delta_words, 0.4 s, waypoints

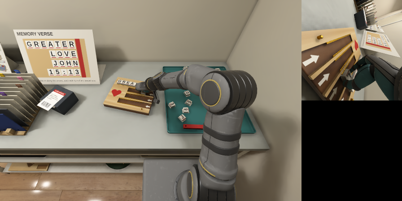R -40 592 518, 10 89 44, -97 -1 24, 16, tips 11 19 105, 12 57 105, 6 38 53. Base. Head 0 53. Camera 633, 0 79 61, 100 0 0

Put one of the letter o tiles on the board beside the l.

R right 35 up 36 away 19 tipaway 1 cw 3 tipright 1 open 18t501488500i500513500m500498507
